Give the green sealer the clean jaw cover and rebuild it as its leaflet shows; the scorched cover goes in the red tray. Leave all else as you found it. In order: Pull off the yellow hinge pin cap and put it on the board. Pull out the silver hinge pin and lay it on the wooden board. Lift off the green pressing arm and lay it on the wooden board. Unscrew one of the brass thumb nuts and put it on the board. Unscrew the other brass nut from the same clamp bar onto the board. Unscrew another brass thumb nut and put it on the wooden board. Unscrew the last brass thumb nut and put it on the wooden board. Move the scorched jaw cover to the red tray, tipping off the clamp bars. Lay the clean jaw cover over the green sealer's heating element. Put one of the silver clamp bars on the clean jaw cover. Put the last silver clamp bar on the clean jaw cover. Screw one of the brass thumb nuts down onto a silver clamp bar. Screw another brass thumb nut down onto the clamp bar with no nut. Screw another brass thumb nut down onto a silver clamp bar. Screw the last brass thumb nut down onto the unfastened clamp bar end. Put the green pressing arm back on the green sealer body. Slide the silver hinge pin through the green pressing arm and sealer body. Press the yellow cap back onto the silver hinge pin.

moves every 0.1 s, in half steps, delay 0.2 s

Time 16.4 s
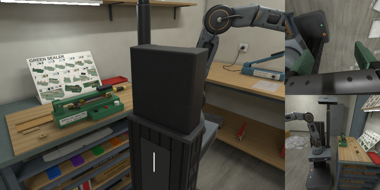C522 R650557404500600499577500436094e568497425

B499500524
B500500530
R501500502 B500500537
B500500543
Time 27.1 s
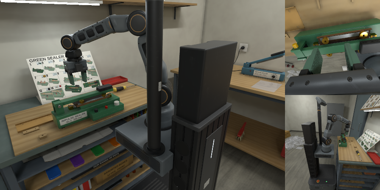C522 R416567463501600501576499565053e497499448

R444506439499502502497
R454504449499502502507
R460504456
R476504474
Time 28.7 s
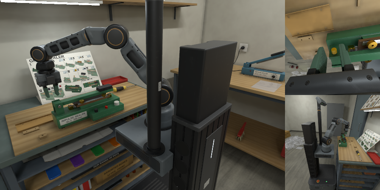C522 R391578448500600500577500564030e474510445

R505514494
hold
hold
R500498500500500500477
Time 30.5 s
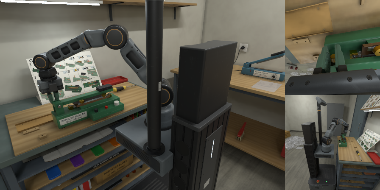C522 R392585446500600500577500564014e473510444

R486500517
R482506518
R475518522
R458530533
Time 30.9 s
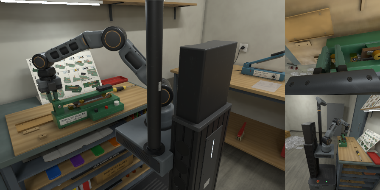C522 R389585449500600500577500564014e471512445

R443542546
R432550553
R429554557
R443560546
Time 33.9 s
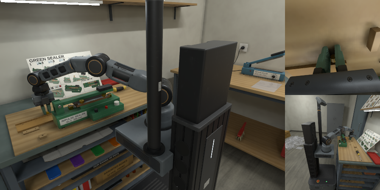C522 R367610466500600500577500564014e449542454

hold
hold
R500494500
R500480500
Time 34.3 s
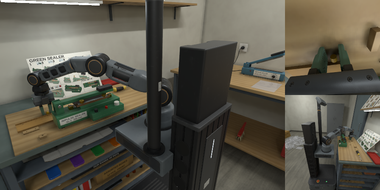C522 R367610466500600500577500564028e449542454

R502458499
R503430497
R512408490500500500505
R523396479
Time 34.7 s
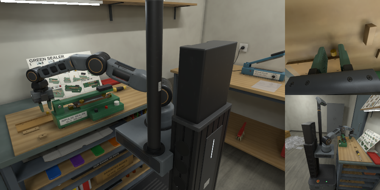C522 R367605466500600500577500564028e450540454

R538402466
R552416449
R566436434500500500508
R576460425
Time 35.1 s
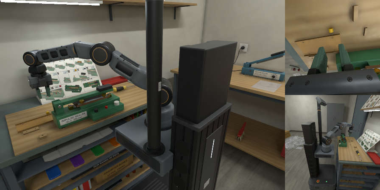C522 R374582460500600500577500564033e456528451

R583482421499500498504
R584500419
R582508419499500498503
R576510425
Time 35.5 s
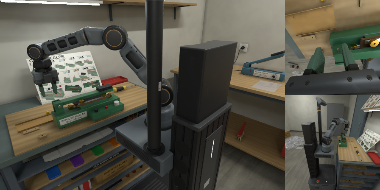C522 R391574444500600500577500564041e472511444

R560508441
R541506461
R523504479
R510502491500500500500
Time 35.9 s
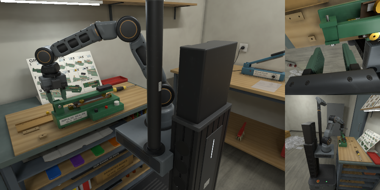C522 R406576429500600501577500564044e486503439

R502500499500500500505
hold
hold
hold
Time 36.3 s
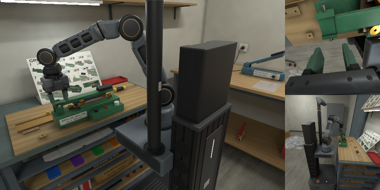C522 R408576428500600501577500564044e488502439

R500500500500500500505
R500500500500500500497
hold
hold
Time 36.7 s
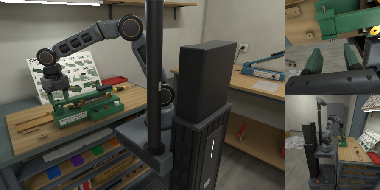C522 R408576428500600501577500564049e488502439

R498508501500500500489
R496516501500500500480
R497528503
R497536503
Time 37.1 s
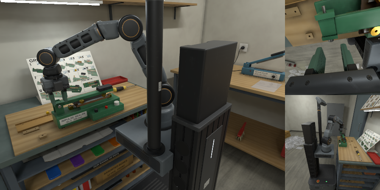C522 R407577428500600501577500564033e488502439

R499532502
R500520500
R500508500498500501500
hold
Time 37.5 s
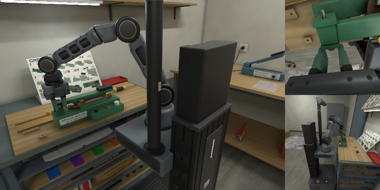C522 R407584428500600501577499564026e485503439

hold
R500500500500500500480
hold
hold
hold
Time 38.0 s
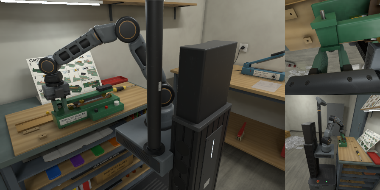C522 R407585428500600500577500564026e485503439

hold
hold
hold
hold
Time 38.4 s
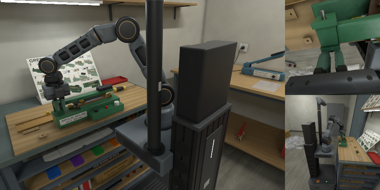C522 R407585428500600500577500564013e485503439

R508500491
R516500483
R525500472
R529500464
R532500461
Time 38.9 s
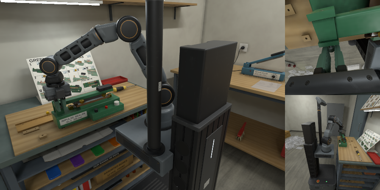C522 R409585425500600500577500564013e486503438

R531500464
R526498469
R518498478
R509500489
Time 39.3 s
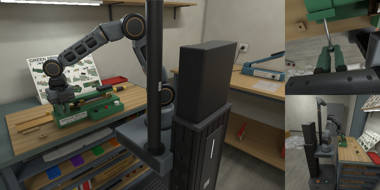C522 R415585418500600500577500564013e491501436

hold
hold
R501484502500496500500
R501466502500488500500
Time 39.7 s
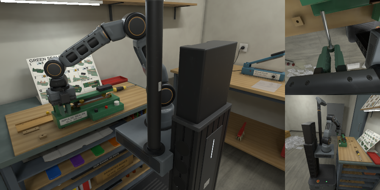C522 R418585415500600500577500564013e492500436

R500440508502480499500
R501420518501472498500
R501414539499464498500
R501422560499462498500
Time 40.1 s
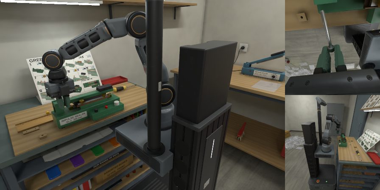C522 R418575416500600500569499573013e495499437

R500450585502466499500
R499478602502468499500
R492494613501470498500
R482502616502470499500
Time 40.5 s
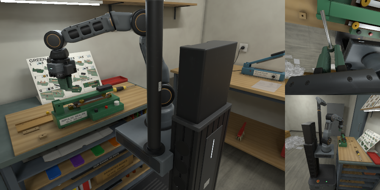C522 R418561432501600500547499588013e500498440

R465506615502468499500
R448506607502466499500
R427508593502464499500
R410508575502466499500
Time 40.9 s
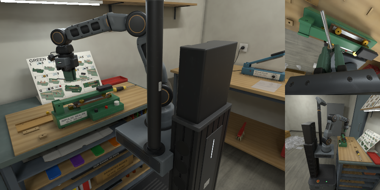C522 R412560457502600501524499597013e496499446

R394508552502468499500
R387514534502468499500
R394532521500466500500
R404550514500466500500
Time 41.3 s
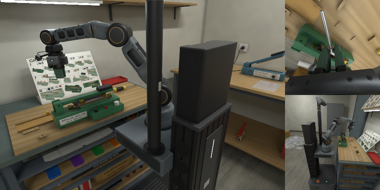C522 R392562471503600502498498600013e476509452

R421574509500462500500
R437598506499458498500
R454612505499458498500
R468620503500460500500
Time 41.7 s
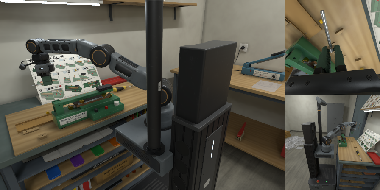C522 R373574474504600502469499595013e455532456

R479614500500464500500
R489604499499468498500
R493582498500476500500
R498554499500486500500
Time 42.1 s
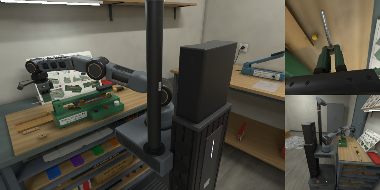C522 R367596475505600503446500584013e448547458

R499526498500494500500
R500510500
hold
hold
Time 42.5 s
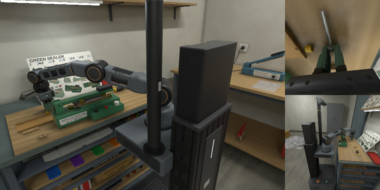C522 R366609475505600504435501576013e446550458

hold
R500502500
R500504500
R500506500
R502506499
R500506500
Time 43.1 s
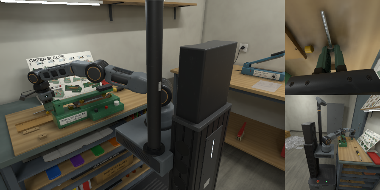C522 R366609475505600504435501576013e446550458

R500500500
hold
hold
hold
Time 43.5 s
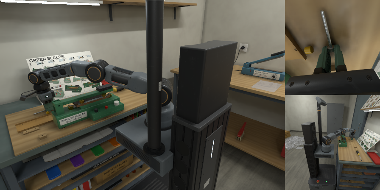C522 R366610475505600504435500576013e446550458

hold
hold
R500500500500500500515
R500500500500500500513
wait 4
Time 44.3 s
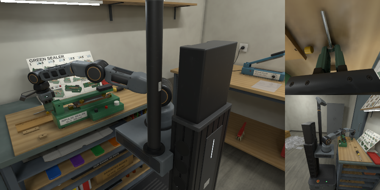C522 R366610475505600504435501576019e446550458

R500494500
R500482500
R502462499
R504436499
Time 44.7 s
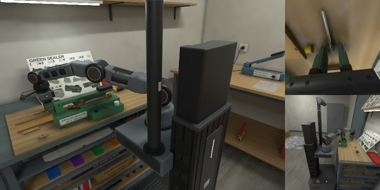C522 R366609475505600504436501576026e446550458

R512414497499500502503
R525400495
R543400491498500501508
R562414486498500501500
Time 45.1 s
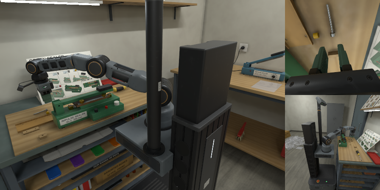C522 R368594475504600503435500576026e448544457

R580432482499500502506
R596454480
R606476477498502501507
R610494476
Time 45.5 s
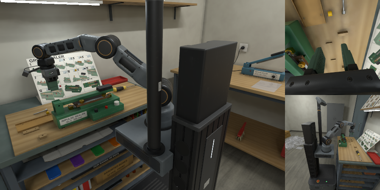C522 R383576471502600502435500576040e462521455

R610504478498500501506
R610508478
R604510477498500501506
R594510478
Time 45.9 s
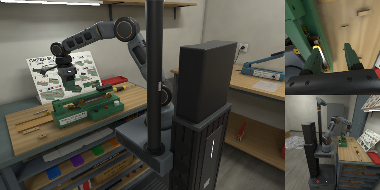C522 R408575466501600501436500577053e484504450

R576508484
R551506489
R525504495
R510502497
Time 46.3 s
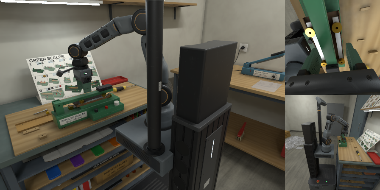C522 R427577462500600500436500577059e503497447

R502500499500500500504
hold
hold
hold
R500500500500500500504
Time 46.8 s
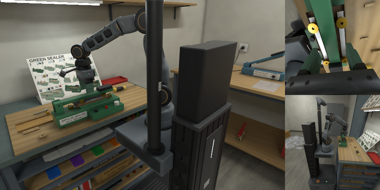C522 R429577461500600500436500577059e506496446

R500500500500500500497
hold
hold
R502514499498500501487
R503530497
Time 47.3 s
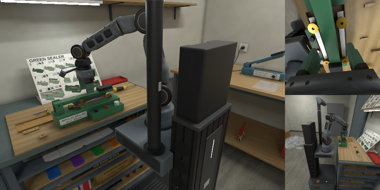C522 R429577461500600500436500577063e506496446

R502536499
R500534500
R500520500
R500506500
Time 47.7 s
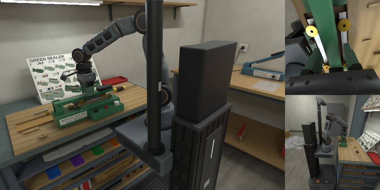C522 R429582461500600500436500577050e504497446

hold
R500500500499500498472
hold
hold
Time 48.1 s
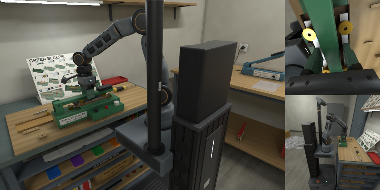C522 R429585461500600500436500577050e503497447

hold
hold
hold
hold
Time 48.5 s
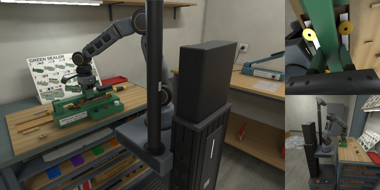C522 R429585461501600499436501577032e503497447

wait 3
R500484500
R500468500
R501452502
R499444504
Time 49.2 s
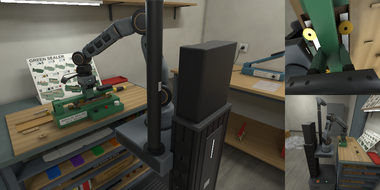C522 R429585461501600499436501577032e503497447

R489454518
R475474535
R461500551
R451520567
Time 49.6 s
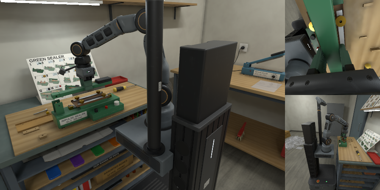C522 R428574463501600499436501577032e506496446

R440530580
R433538591
R432546593
R436556588
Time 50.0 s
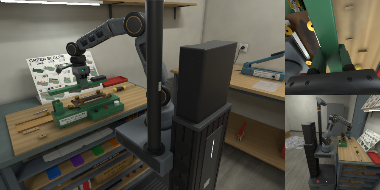C522 R417577477501600499436502577032e493500452

R448574572
R463588551503502503500
R479580529
R491562511
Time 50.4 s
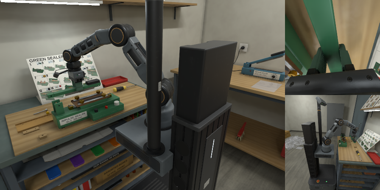C522 R404590496502600499436502577032e476512463

R499538502
R500524500500500500518
hold
hold
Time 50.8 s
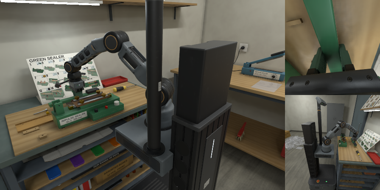C522 R401604500500600500436500577032e470518467

hold
hold
hold
hold
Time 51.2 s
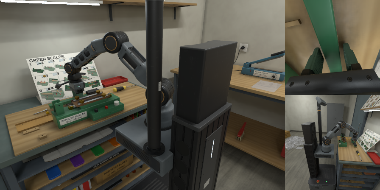C522 R401605500500600500436500577050e469518467

hold
R500488500
R502474499500504500500
R503462495500528500500
R503458489500554500503
R508462477500578500500
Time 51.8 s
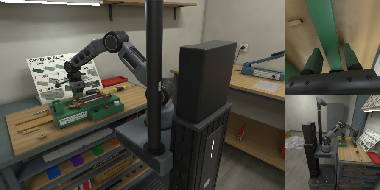C522 R401604500500600500437500577050e470517467

R513468465499594498497
R515472458499600498500
R514474456500600500493
R514474454498600501500
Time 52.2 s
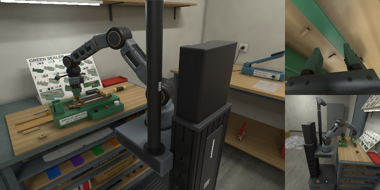C522 R403594495500600500489500599052e474513463

R516474456498600501491
R516474456500600500500
R514474456499600498500
R514474456498600499500
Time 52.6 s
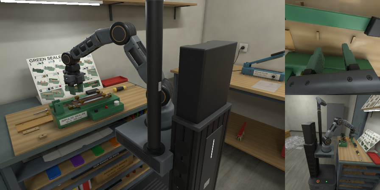C522 R406589485500600500561500579043e480507458

R514474456498602501496
R516472456500602500500
R516474456499600498500
R514474456499600498500
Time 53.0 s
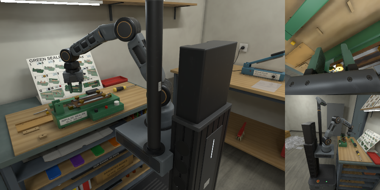C522 R409583475499600500599501513039e486503453

R514476456500600500497
R513482461500600500507
R511492467498600501500
R508506477498592501500
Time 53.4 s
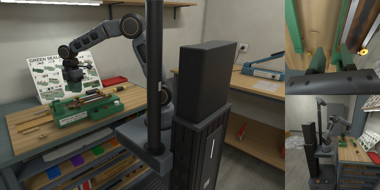C522 R413577465500600501580501440036e492500449

R506516486499580498500
R502518493499556498500
R499514498500534500500
R500508500500516500500
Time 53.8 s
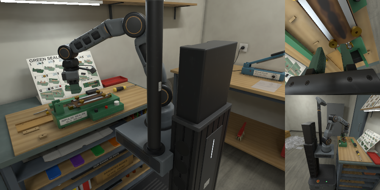C522 R415578459500600501523501403036e494500447

R500502500500504500500
hold
hold
R501512502500500500495
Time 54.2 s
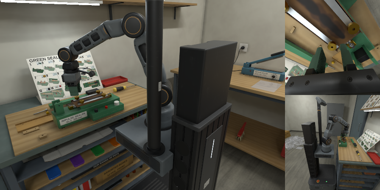C522 R415580459501600501507501400036e493500447

R503524503
R502528501
R500526500501500502506
R500516500
